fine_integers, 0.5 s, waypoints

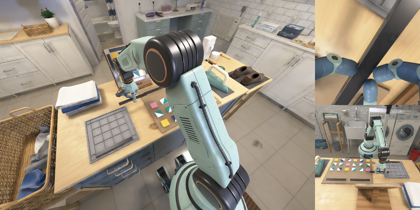R 527 99 69, 0 -1 -100, 100 0 0, 18, tips 0 -22 133, 11 10 130, -10 10 129. Base. Camera 41 175 601, 53 -29 -79, -48 -88 0
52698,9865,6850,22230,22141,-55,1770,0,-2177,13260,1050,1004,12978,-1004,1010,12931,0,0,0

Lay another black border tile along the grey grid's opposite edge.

52783,25790,5877,22252,22184,13,272,0,-1418,12861,817,496,12688,-780,502,12641,2,1,0
